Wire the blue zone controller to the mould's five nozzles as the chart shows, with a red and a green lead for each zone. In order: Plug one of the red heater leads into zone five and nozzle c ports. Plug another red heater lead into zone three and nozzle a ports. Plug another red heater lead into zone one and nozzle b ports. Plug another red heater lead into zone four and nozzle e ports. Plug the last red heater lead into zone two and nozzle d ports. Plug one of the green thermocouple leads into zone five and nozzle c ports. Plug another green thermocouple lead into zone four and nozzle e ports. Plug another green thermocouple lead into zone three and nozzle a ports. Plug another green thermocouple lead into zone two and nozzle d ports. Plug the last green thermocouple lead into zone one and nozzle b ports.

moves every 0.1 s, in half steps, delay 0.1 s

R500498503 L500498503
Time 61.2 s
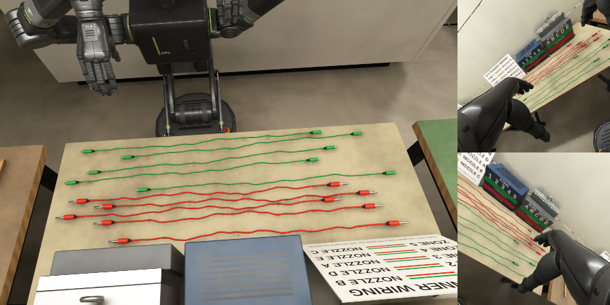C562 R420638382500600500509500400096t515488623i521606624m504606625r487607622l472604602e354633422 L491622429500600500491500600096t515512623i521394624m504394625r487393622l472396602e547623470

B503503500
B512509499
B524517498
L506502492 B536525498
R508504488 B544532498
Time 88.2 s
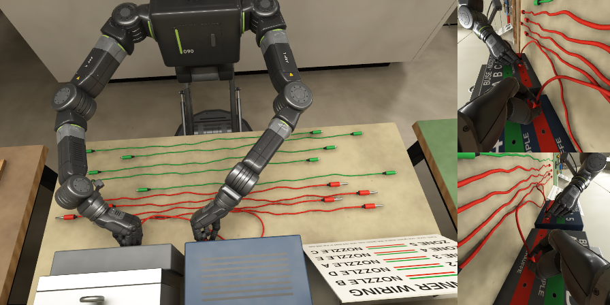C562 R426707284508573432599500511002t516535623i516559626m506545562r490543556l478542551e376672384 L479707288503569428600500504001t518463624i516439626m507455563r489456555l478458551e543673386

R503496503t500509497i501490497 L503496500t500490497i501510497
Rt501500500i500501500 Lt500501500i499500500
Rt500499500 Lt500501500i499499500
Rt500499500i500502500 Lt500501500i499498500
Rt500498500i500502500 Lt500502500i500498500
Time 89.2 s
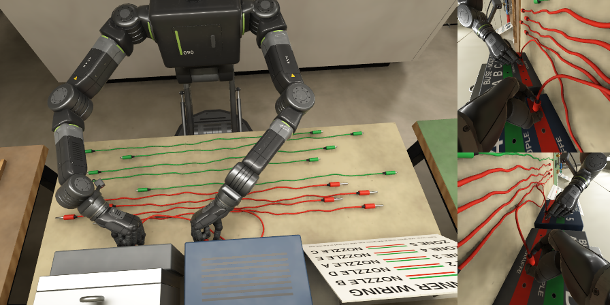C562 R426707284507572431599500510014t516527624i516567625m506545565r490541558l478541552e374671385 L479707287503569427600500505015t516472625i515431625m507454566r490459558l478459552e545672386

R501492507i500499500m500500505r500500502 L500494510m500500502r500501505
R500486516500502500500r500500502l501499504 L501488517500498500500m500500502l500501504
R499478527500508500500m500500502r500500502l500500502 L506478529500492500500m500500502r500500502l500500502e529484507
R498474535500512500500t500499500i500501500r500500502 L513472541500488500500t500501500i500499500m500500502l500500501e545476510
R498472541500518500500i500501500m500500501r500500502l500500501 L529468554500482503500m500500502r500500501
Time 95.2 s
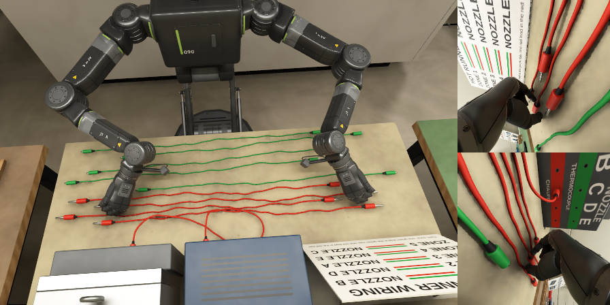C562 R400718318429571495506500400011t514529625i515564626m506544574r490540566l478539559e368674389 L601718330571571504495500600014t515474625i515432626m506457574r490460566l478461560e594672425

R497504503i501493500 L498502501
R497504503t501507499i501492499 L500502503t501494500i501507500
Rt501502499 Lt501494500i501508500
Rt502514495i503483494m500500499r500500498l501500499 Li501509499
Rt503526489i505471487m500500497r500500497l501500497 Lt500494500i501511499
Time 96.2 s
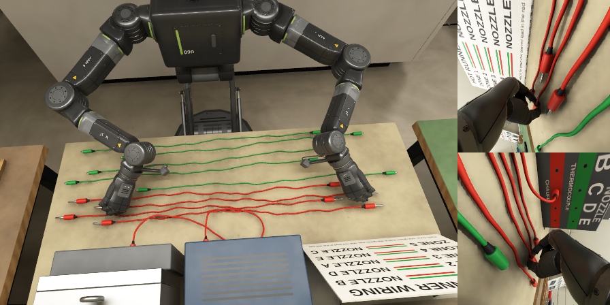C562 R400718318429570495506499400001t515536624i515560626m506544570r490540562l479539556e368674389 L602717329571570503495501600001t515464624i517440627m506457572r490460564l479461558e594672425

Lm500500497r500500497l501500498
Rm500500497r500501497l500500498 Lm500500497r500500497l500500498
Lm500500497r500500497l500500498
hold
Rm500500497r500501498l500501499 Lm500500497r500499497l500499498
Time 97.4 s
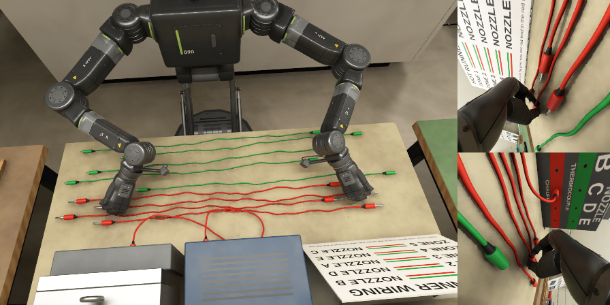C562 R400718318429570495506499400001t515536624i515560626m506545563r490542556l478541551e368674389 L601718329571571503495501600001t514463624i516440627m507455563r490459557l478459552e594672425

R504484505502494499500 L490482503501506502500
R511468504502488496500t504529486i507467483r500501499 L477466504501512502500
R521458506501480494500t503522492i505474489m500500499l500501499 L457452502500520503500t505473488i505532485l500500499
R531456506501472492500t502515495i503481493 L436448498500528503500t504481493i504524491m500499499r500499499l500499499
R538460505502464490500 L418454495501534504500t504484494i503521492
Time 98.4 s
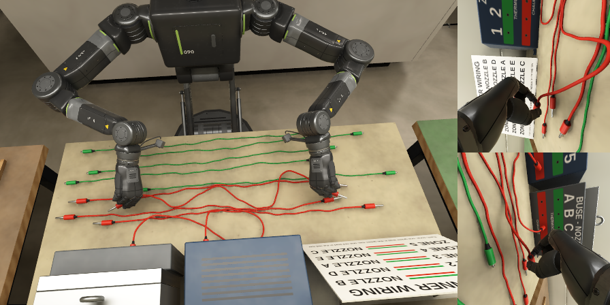C562 R417705317447578467553500415003t514535624i515560626m506545562r490543555l477542551e361667392 L569704326561574472542499591003t516465625i517440627m507454562r490456555l478457550e595668425

R555488491502454496500t504527489i506472487e499486498 L386496485500546503500t503478492i501524490
R556488490500454497500t504530487i506469485 L391496484500546500500t506475490i497527487
R556494490499454498500t505533484i507467482 L392498486500544500500t510472488i499530485
R555494488497454500500t505534483i507466481 L392496486498544501500t511467485i506531485r500501501
R554498487496454501500 L391496484497546500500t509464482i507533482m500500501
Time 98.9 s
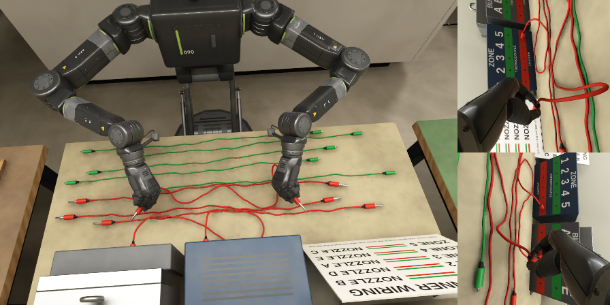C562 R432703314465579450582500443002t514535624i516559626m506545562r490543555l477542551e362665392 L540704320545575451574499568002t515466625i516442626m507455562r490456555l478458550e591668417

R553500482494454502500 L391496481497546500500t506463481i507535481
R548506476491454502500 L394500476496546498500
R543510470491454502500 L401504465496544498500t503465482e455496452
R536514465490456500500 L416508455496544498500e453492453
R529514460488458502500 L434512448494542499500e450496456
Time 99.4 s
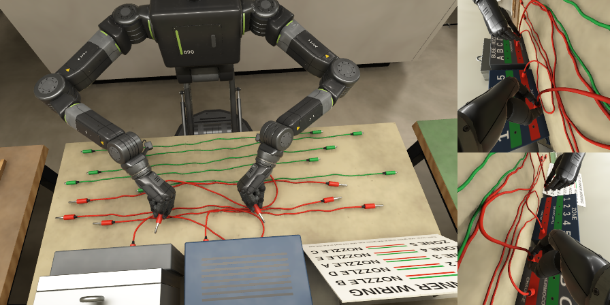C562 R446704307487576436598500481002t514535624i516559626m506545562r490543555l477542551e366665389 L513704313523573436594499533001t518465625i516441626m507455563r490457556l478458551e581669406

R519514461490464500500 L455514449494534499500
R512510467492472499500 L473510455496526501500
R506506476494482499500 L486506467497518503500
R504502486497490500500 L496502483498512501500
R503498495498494501500t505527489i505472487 L499500493t501468485i506533483
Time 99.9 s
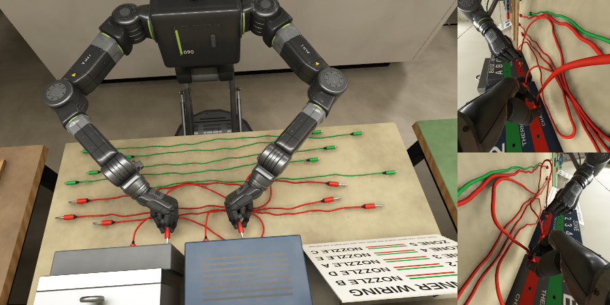C562 R450707297504571430600500505002t514535624i516559626m506545562r490543555l477542551e372667385 L503707301506571430600500509001t518465625i516441626m507455563r490457556l478458551e570669397

R500498500t504519493i503480492l501500499 L502498499t500475490i505526489m500499499r500499499
Rt504516495i502483494 Lt499483494i503519493l500499500
Rt504517494i503483494l501500500 Lt499482494
hold
hold
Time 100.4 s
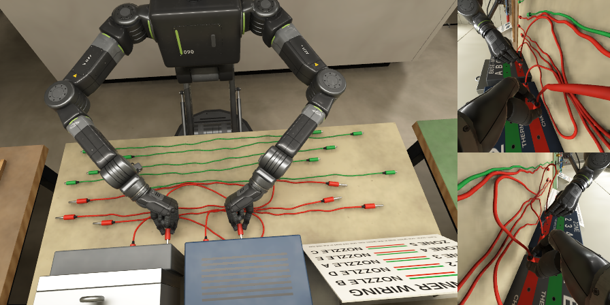C562 R450707297505571430600500507003t516534625i516559626m506545562r490543555l478542550e373668385 L503707300505571430600500507003t516466625i516441627m507454562r490456555l478458550e569670397

hold
Lt503480493m500501501l500501500
L503498503
R501496502
hold
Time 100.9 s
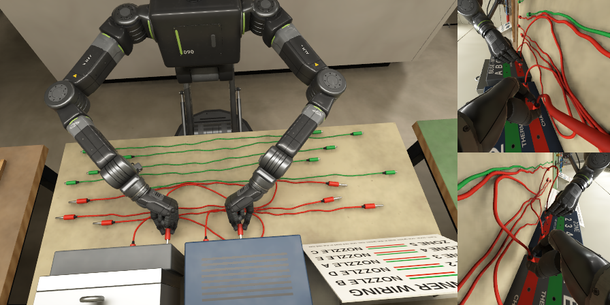C562 R450707297505571430600500507003t516534624i516559626m506545562r490543555l478542551e373668385 L503708300505571430600500507003t515466625i516441627m507455563r490456555l478458550e569670397

hold
hold
R500498500499496498500 L500498500494498499500
R499496498499494498500 L500498497489496499500
R499498496499494498500 L498498494489494499500
R502498493497494500500t501517494 L498496491492496499500
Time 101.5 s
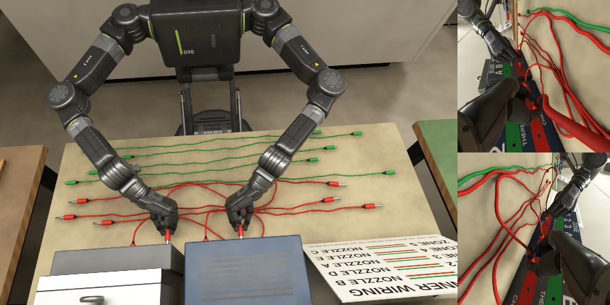C562 R450707296507570429600499510003t516534624i516559626m506545562r490543555l478542551e373668385 L503707299507567426600500509003t515466625i516441627m507455563r490456555l477458550e570670397

R502498493 L498498494494498499500
R501496494 L501498494
hold
hold
hold
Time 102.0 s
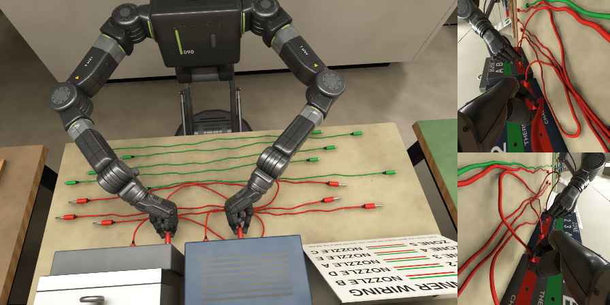C562 R450707294509570429599500512003t515534624i516559626m506545562r490543555l478542551e375670384 L503707297508565425599500511003t515466625i516441627m507455563r490456555l477458550e569671397

hold
hold
R500498500 L502498499
R500498497 L502498496
R502498493 L502498493
R501498492 L502500493
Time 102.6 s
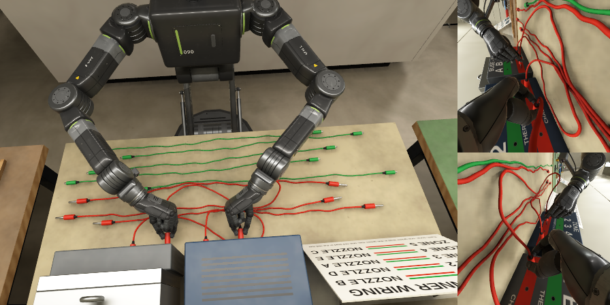C562 R450707293509570429599500512003t515534624i516559626m506545562r490543555l478542551e375670384 L503707296508565425599500510003t515466625i516441627m507455563r490456555l477458550e569671397

R501500492 L504500492
R500500490 L504500492
R500500487 L504498486t505477491i504522491
R500500484t501519493i503481492l500499500 L505500481t505473489i504525489
R500500482t502522492i504477491m500500501 L505502478t504471487i502529486
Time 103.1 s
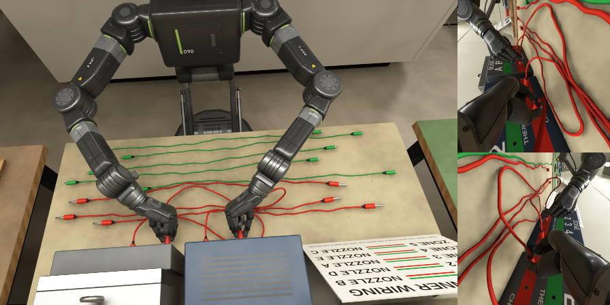C562 R450707291509570429599499512003t516535624i516559626m506545562r490543555l478542551e378670383 L504707294508565424599500510002t518465625i524441627m507455563r490456555l477458550e567671396

R501500479t502526490i505474489 L503504479t504469485i497533482
R499498477t502529488i506472487 L505500478t508466484i504536481
R500500474t501532485i506468484 L507500474t509464482
R500500474t502534483i507465481 L507500474
R498500478 L508500478t507463482i507534482
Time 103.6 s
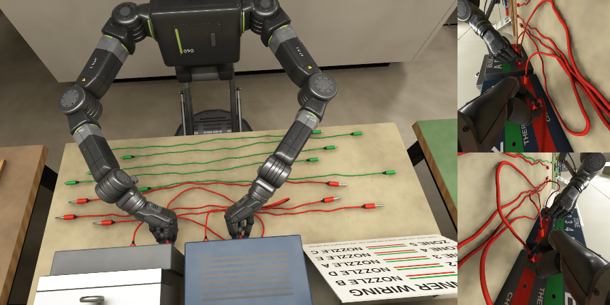C562 R451707287509570429599499512002t517535624i516559626m506545563r490543555l478542551e382671381 L503708291507566425600500510002t516466625i516442626m507455563r490456555l477458550e563672394

hold
hold
hold
R501500494 L505500493e504492499
R502498499t500526489i504472487e493492501 L503498497t505471488i505526488
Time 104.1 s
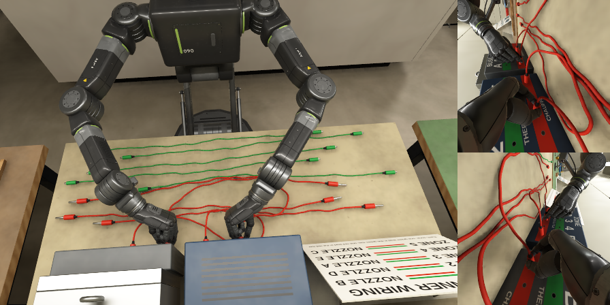C562 R451707287509570429599499512002t517536624i516559626m506545563r490543555l478542551e383671381 L503707290507565425600500510002t516466625i516442626m507455563r490456555l477458550e562672393

Rt500509497i501490497 L503498497t502490497i502509497
Rt500499500i500501500 Lt501500500i500499500
R502498499t500499500i499501500 Lt500501500
Rt500499500i500502500 L503498497t500502500i499499500
Rt500499500i500502500 Lt500502500i500499500
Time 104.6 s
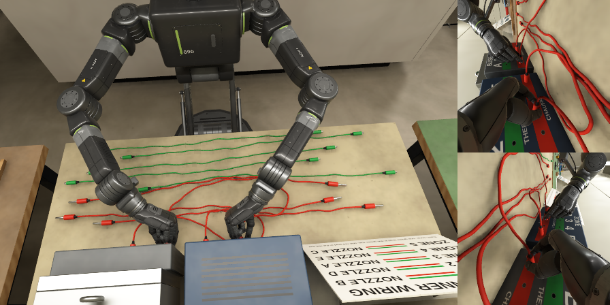C562 R451707286509570429599500512005t517533625i516561626m506545563r490543555l478542551e382670381 L504708289508565425599500510005t516468625i516439626m507455563r490456555l477458550e563671393

Rt499495499i499505499m500499502r500499501l500499501 Lt500505499i500496499m500500502r500501501l500501501
Rt498493499i499505499m500501504r500497503l501497503 Lt499505500i499493499m500500504r500503503l500501503
Rt498495500m500500505r500499505l500499504 Lt499504500i499494499m500501504r500501505l501503504
Rm500500503r500499504l501499503 Li499497500m500501507r500503505l501501506
Rt499500500m500497505r500500507l501500505 L500496503r500501506l501500503
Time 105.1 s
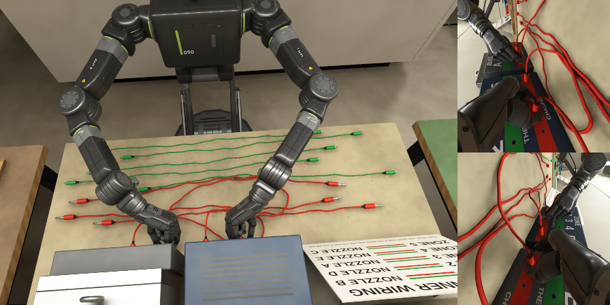C562 R451707286509570429599500512015t516526624i516567625m506545567r490541559l478540554e382670381 L504707289508565425599500511014t515473625i515433625m507456567r490459559l478461554e563671393

R499494508500502500500i500499500m500498505r500499505 L499492508500498500500t500500499i500501500m499499504l501500502
R498486517500504500500t500501500m500500505r500500504l501500504 L498488517m499500502r500499503l501500502
R493478529500508500500m500500502r500500502 L500478531500494500500m500500502r500500502
R486472540500512500500t500499500i500501500m500501502 L506472542501488502500m500500502r500500502l500500502
R473470549500522500500t500499500 L516470551503478503500m500500502l500500502
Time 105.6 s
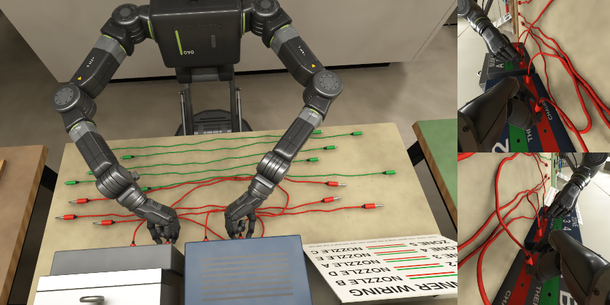C562 R450705290506570429600500508013t515527624i516567625m507543573r490540566l479539559e378668382 L504705293511565425599500514014t515473624i515433625m506457573r490460565l479461558e566669394

R461470553499532498500 L527472555503470503500
R446476550499540498500i499500500 L543476555504460505500
R432482543499548496500 L556480549505454506500
R420488532499552496500 L567486540505450506500
R413492520499554498500 L574492532504450505500
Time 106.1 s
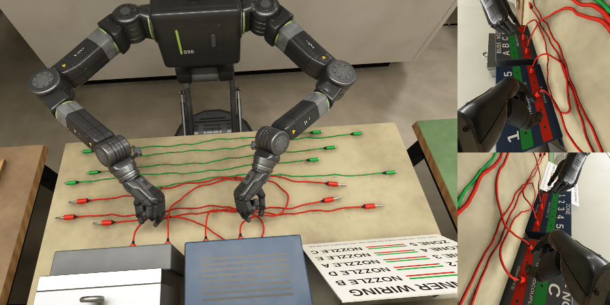C562 R436699302483569429597498475015t515526624i515568625m507544574r490540566l479539559e363661390 L515699307531568434590503544014t515473624i515433625m506457574r490460566l479461560e577667402

R409496513502552499500 L577496527504450505500
R408498511502552499500 L582498523505450506500
R408498511503552497500e480500519 L583500522505450506500
R407500510503552497500e486498514 L583500522504450505500
R407500507505552496500e487500513 L582500523504450505500
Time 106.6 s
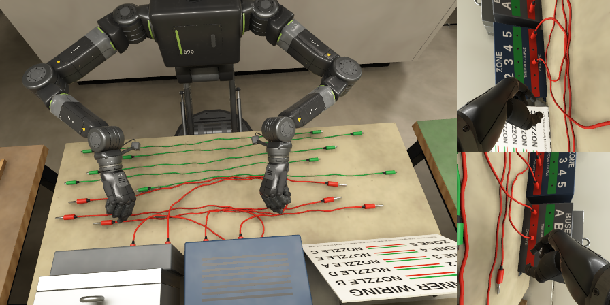C562 R411698306455570445575497434015t515526624i515568625m507544574r490540566l479539559e355663398 L537699314552573455561504579014t515473624i515433625m506457574r490460566l479461560e583669408

R407504507505552496500e490502510 L583500522504450505500
R407504507506552495500e494496505 L585504521505450503500
R410508507506550495500 L581506519505452503500e505494503
R411512509506550492500 L578512519505452506500
R418516508506548492500 L572516518504454505500
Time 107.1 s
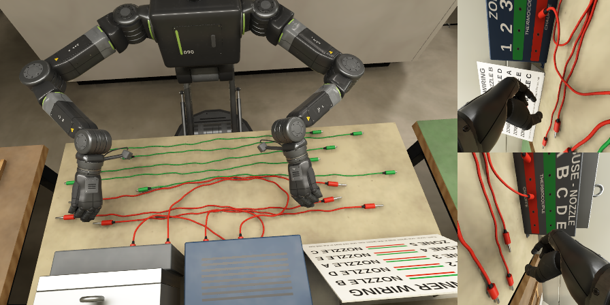C562 R387701308440575473538498408015t515526624i515568625m507544574r490540566l479539559e352663400 L558700320563576484522503597014t515473624i515433625m506457574r490460566l479461560e585669410

R434520508505542493500 L558522517504460505500
R453524505503534495500 L543522511503468503500
R473520505502524496500 L525518508501478502500
R488514502502516499500 L512514505502486499500
L503506503
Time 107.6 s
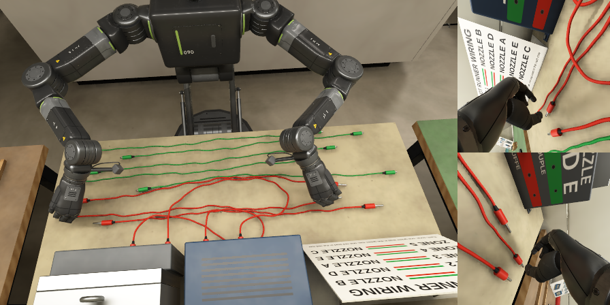C562 R373706310439579495508500400015t515526624i515568625m507544574r490540566l479539559e353665400 L570706323562579504493501600014t515473624i515433625m506457574r490460566l479461560e585670410

R500500503 L501502502500498500500
hold
hold
R501498502
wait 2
R498506501498500504500 L501506502502496496500
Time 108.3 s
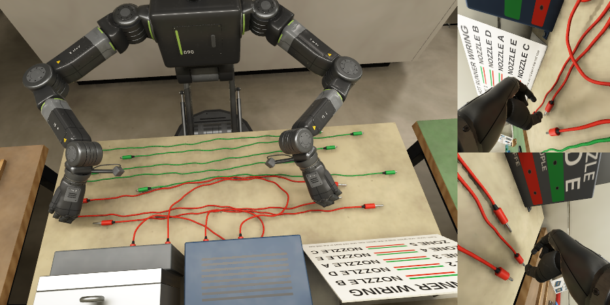C562 R373707310439579496506500400015t515526624i515568625m507544574r490540566l479539559e353665400 L570707324562579505491501600014t515473624i515433625m506457574r490460566l479461560e584671410

R497516500499500508500 L503516500501492492500
R496532498499498514500 L504532499503488487500
R493540498498498517500 L506542498503486485500
R494542499499498514500 L506542501503488487500
R497534500499500508500 L503534500501492492500
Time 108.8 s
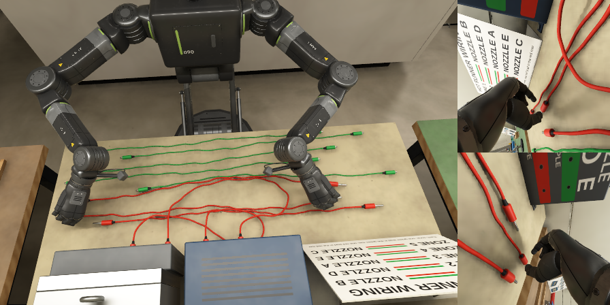C562 R372713310432573495507500400015t515526624i515568625m507544574r490540566l479539559e355668399 L571713323567573512483500599014t515473624i515433625m506457574r490460566l479461560e580673407

R500520503 L503520503
R500508503 L500510503
hold
L501500502
Lt500501501
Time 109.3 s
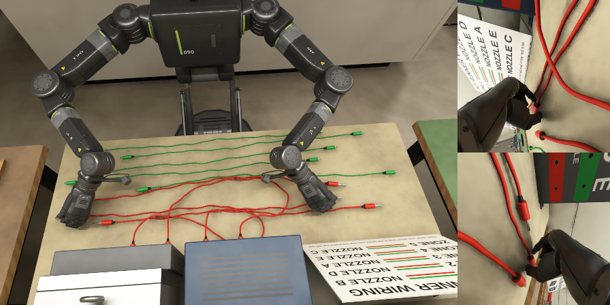C562 R371718309430571495507500400014t515527624i515568625m507544574r490540566l479539559e356670398 L572718323569571514480500598013t515473624i515433625m506457574r490460566l479461560e578676405

hold
Li500499500
Rt501504500i501495500 Lt500496500i500505500
R500502503 L501502502t500494500
Ri501494500
R500502503t501504500i501494500 Lt501495500i501506500
Ri501493499 Lt501495500i501507500
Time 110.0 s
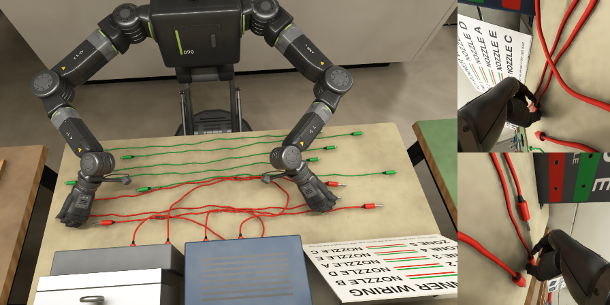C562 R371718309430571494507499400011t515529624i515566626m507544574r490540566l479539559e356670398 L572718323569571514480500598008t514469625i515435626m506457574r490460566l479461560e578676405

Rt500503500i501492499 Lt501495500i501508500
Rt500504500i501492499 Lt500495500i501509499
Lt501493498i502512497
Rt501500500i500497499 Lt502480492i504524490m500500497r500500497l500500498
Rt502512496i503485494m500500499r500500499l500500499 Lt504469485i507535482l501500497
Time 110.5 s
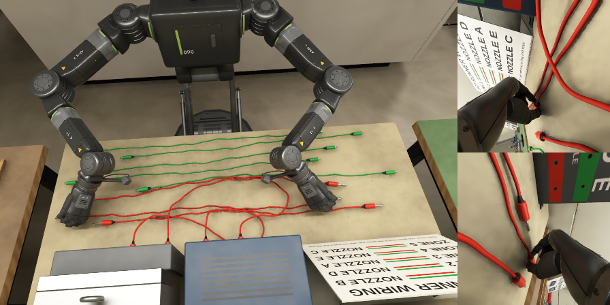C562 R371718309430571494507499400005t515533624i515561626m507544574r490540566l479539559e356670398 L572718323569571514480501598003t515465625i515438627m506457574r490460566l479461560e578676405

Rt503525490i505473488m500500497r500500497l500500497 Lt505466482i508536480m500500497r500500497
Rt504533484i507466482 Lt505465482i508537480m500500497r500500497l501499497
Rm500500497r500500497 Lt505466483m500500497r500500497
Rm500500497r500500497l501501498 Lm500500497r500500497l500500498
R501496504m500500497l501501498 L498496504m500500497r500500497l500500498e502492499
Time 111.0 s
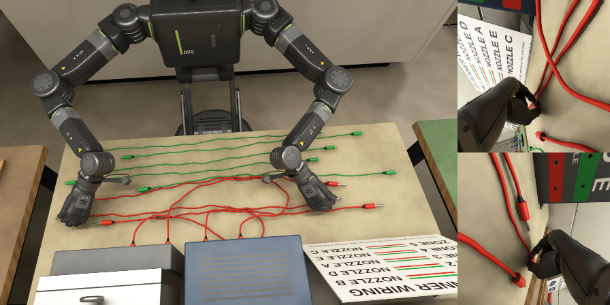C562 R371718309430571494507499400001t515535623i516559625m507544571r490540563l479539556e356670398 L572718323570571514480501598001t515464624i515440626m506456570r490460561l479460555e578676405

R504488505501498502500m500500497r500500497l501501498 L497490505501504502500
R511476504502492499500m500500497l500500498e493484504 L493476504501510502500m500500497r500499497l500499498
R519462505500484497500t503524490i505473487m500500497r500501497l500500498e488478507 L487464503500516503500t503473488i506530486m500500497l500499498
R534456506501476494500t503516494i504480492m500500497l500500498 L476458502500524503500t502481493i504523491r500499498l500499498
R546456509502468490500t502513496i502483494m500500497r500501497l500501498 L468458503499534506500t502484495i504520493m500500497r499499498l500499498
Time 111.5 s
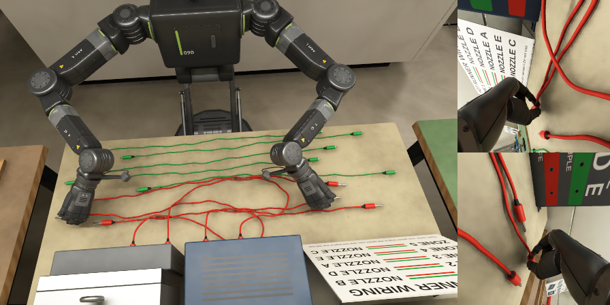C562 R373714309430571491513500401002t515535623i516559625m507544567r490541559l479540553e354668399 L570714323570571510486500599001t515464624i515440626m506456565r490459557l478459552e580674406

R559460508504462489500i501483494m500500497 L459462500499542506500t502483494m500499498
R568466506504456489500t503515495i501482493m500501498r500501498 L456468500499546506500t502481493i503521492r499498499
R573474507504454489500t503515495i503484494l500501499 L450476500501550504500t502482494i501519493
R575476506504454492500t503517494i503483494r499502499 L449480498501550504500t503480493i502521492
R576480504503454495500t503520493i503480492e500486497 L448486497501552504500t504477491i504524490e517486517
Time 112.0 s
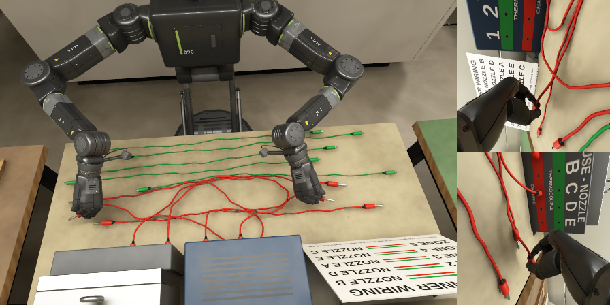C562 R389706310443577471546500411003t515534624i516559625m507545563r490542556l478541551e351664402 L560706322566574485523500597002t514465625i515440626m507455563r490457555l478458551e586670412

R575482503502454496500t503517494i503483493 L446490495501552504500t505473489i505527488
R575486503500454497500t503520493i504479492 L446492495500550503500t505470487i504530485
R578486503500452497500t503517494i503483493 L446494495500550503500t506468485i502533483
R579490502500452500500t503520493i502480492 L448496491500552500500t508465482i506536480
R575492500497454503500t504523490i503476489 L451496488497550500500i507535481
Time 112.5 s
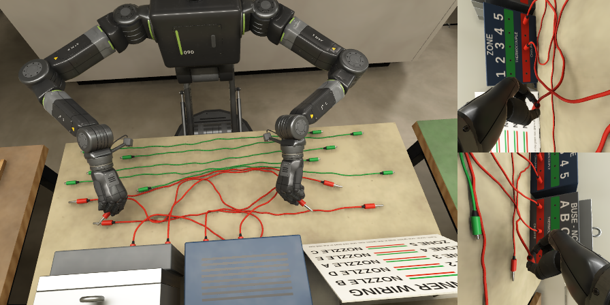C562 R409702310462579452578500437003t515534624i518559626m507545563r490543555l478542550e352662401 L545704319551575458563500577002t513465624i516441626m507455563r490457555l478458550e589668415

R573500497494454502500t504527489i505474488 L452500486497550500500t509465482
R570506491493454501500t505530486i506471485 L455504480497552500500t509465483
R566514482491454502500t506533484i507468483 L461506472496552498500
R558518473490454503500e529506476 L468506467496550498500
R544520466488458502500e532508473 L478508464494544499500
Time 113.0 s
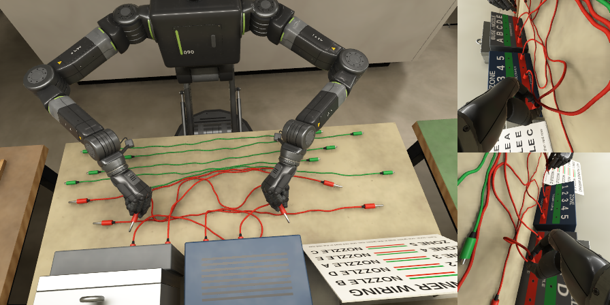C562 R429702307483576437597500474002t515535624i516558625m507545563r490543555l478542550e357663395 L532704313528574438591500541002t514465624i516441626m507455563r490457555l478458550e588667413

R532518460490462500500 L484508462494540499500
R519518463493470501500 L490510466494532499500
R513508469494478499500 L494504474496524501500
R506504482496486498500 L499504483497516500500
R502500490497492500500 L500502490t505468485i506532484
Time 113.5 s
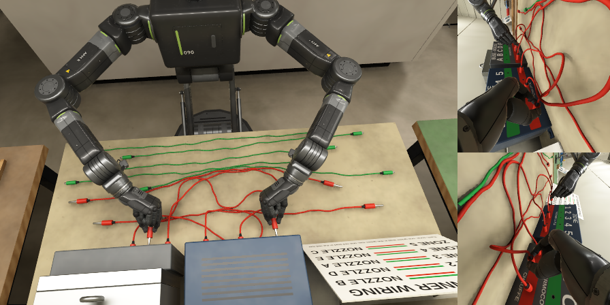C562 R438707297502571430600500504002t515535624i516558625m507545563r490543555l478542550e365667389 L528707303507571430599501511002t516465624i516441626m507455563r490457555l478458550e582670407

L500498497500504500500t504475490i505525489m500500499
R500498500t505525489i505474488 Lt503482494i503517494
Rt503517494i503482493m500500499 L500498503500500500500
Rt503514495i502485494
Lt503481493m500500501
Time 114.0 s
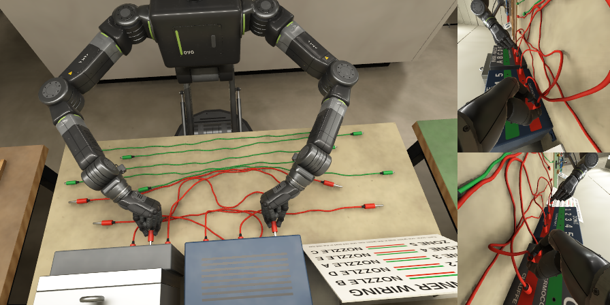C562 R438708295505571429600500507003t515534624i516559625m507545562r490543555l478542550e367669388 L528707302504571430600500507003t516466625i516441626m507455562r490457555l478458550e581671406

hold
hold
hold
hold
R500496500500498500500 L500496497502504499500
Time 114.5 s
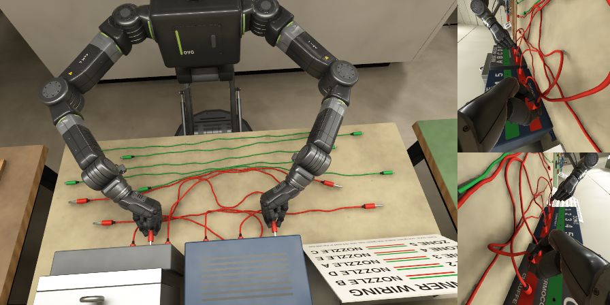C562 R438708295505571429600500507004t515533624i516558625m507545562r490543555l478542550e367669388 L528707302504571429600500507003t516465625i516441626m507455563r490457555l478458550e581671406

R500496497 L501496494504508499500
R501498494500498500500 L500496490504508499500
R499500493500498500500 L502496490504506499500
R499498493 L501496492
R501496494
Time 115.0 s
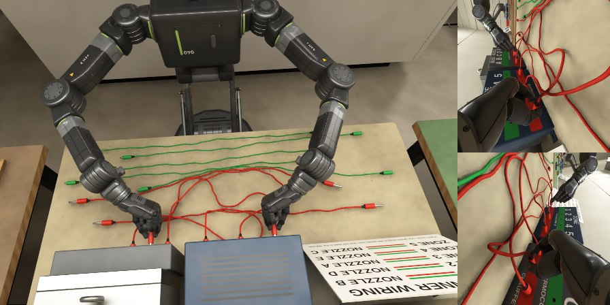C562 R438708294506571430600500509004t515533624i516558625m507545562r490543555l478542550e368669388 L528707300501573432600500501003t516465625i516441626m507455563r490457555l478458550e578671403

L499498498
hold
hold
hold
hold
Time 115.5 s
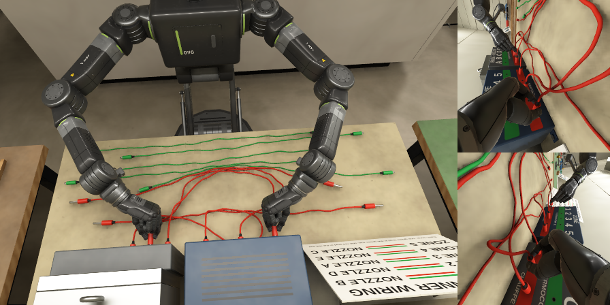C562 R438707293506571430600500509004t515533624i516558625m507545562r490543555l478542550e369669387 L528707299501573432600500501003t517465625i516440626m507455563r490457555l478458550e577671403

hold
R500498500 L500496500
R500498497 L500498497
R499498493 L501498494
R500500490 L504500492
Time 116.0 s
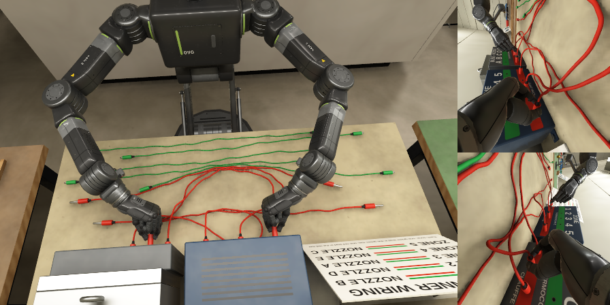C562 R438707292506571429600500509004t515533624i516558625m507545562r490543555l478542550e370669387 L528707298501573432600499501003t517465625i516440626m507455563r490457555l478458550e576671402

R498500491 L502500490
R498500491 L502500490t501481493i503518493
R500500487t503518494i503484494m500500501 L503498487t501480493i503520492
R500500482t503521492i504481492 L503498482t501477491i503524490
R499500477t502524491i504478491 L503500479t501474489i503527488
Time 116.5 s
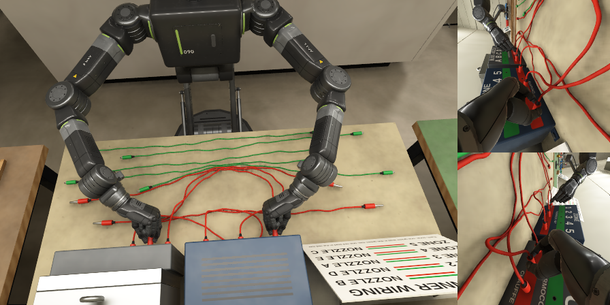C562 R438708290507571430600500509003t517534624i517558625m507545562r490543555l478542550e373670385 L529707296501573432600500501002t517465624i518440626m507455563r490457555l478458550e573671400

R499500477t503527489i504474488 L502500477t502471487i504530486e480494485
R499502477t502530487i503471485 L504500476t501468485i502534482e479492484
R500502474t503532485i505468483 L504500473t502466483i505536480
R498502473 L505502475t502465483i507536481
R498502478 L503500479
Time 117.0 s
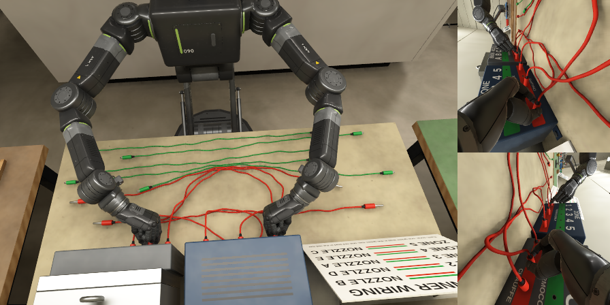C562 R439708286507571430600500510003t517534624i516558625m507545563r490543555l478542550e377670384 L529707292501573432600500501001t518464624i516441626m507455563r490457555l478458550e569670397

R497502484t502532485 L504500483t502466483
hold
hold
R499500493 L502498493
R502498499t501525490i505475489 L500498500t501473488i505528487
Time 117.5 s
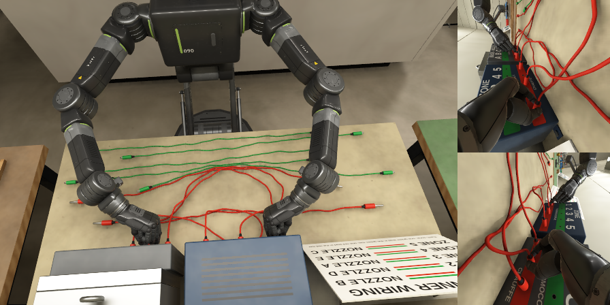C562 R439707286507571430600500510003t517534624i516558625m507545563r490543555l478542550e378671383 L529707292501573432600499501001t518464624i516441626m507455563r490457555l478458550e568670396

R502498499t500509497i501491497 L500498500t500491497i501510497
Rt501500500i500501500 Lt501500500i500499500
R499498498t501499500 Lt501501500
Rt500499500i500502500 Lt500501500i500498500
Rt500498500i500502500 L498498501t500502500i500498500
